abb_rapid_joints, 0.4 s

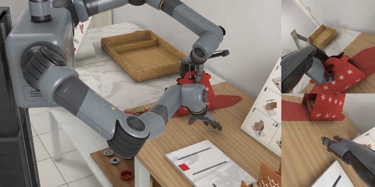R joints 51 42 -66 101 55 -61 19, 555 -35 20, -14 -16 -98, 65 73 -21, 48, tips 71 87 86, 34 146 92, 6 156 97, -22 147 93. L joints 99 42 -111 70 -86 98 -34, 578 204 136, 0 5 -100, 27 -96 -5, 30, tips 17 -23 123, 26 -70 125, 6 -70 125, -15 -71 121. Torso joints 708. Base. Camera 294 -1276 902, 4 87 -48, 100 -5 -1
T_ROB_R: MoveAbsJ [50.7,42.3,-66.0,100.7,55.4,-60.8,19.1], vmax, fine, tool0;
T_ROB_R: g_MoveTo 47.6;
T_ROB_R: Set_thumb [71.3,87.0,85.9];
T_ROB_R: Set_index [33.7,145.9,92.4];
T_ROB_R: Set_middle [5.6,156.3,97.2];
T_ROB_R: Set_ring [-22.2,147.4,92.7];
T_ROB_L: MoveAbsJ [99.1,42.2,-111.1,69.7,-85.5,98.3,-33.8], vmax, fine, tool0;
T_ROB_L: g_MoveTo 30.1;
T_ROB_L: Set_thumb [16.7,-23.4,123.2];
T_ROB_L: Set_index [25.6,-70.3,124.5];
T_ROB_L: Set_middle [5.6,-69.8,124.6];
T_ROB_L: Set_ring [-14.7,-70.5,121.0];
Set_torso [707.8];
Set_base [0.0,0.0,0.0];

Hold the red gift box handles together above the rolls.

T_ROB_R: MoveAbsJ [50.6,42.3,-66.0,100.7,55.1,-60.6,19.2], vmax, fine, tool0;
T_ROB_R: g_MoveTo 47.5;
T_ROB_R: Set_index [33.7,145.8,92.1];
T_ROB_R: Set_middle [5.6,156.1,97.3];
T_ROB_R: Set_ring [-22.2,146.8,93.6];
T_ROB_L: MoveAbsJ [99.1,42.3,-111.1,69.9,-85.6,98.3,-33.8], vmax, fine, tool0;
T_ROB_L: g_MoveTo 23.6;
T_ROB_L: Set_thumb [16.7,-27.4,123.2];
T_ROB_L: Set_index [25.7,-66.3,124.5];
T_ROB_L: Set_middle [5.6,-64.8,124.6];
T_ROB_L: Set_ring [-14.7,-65.5,121.0];
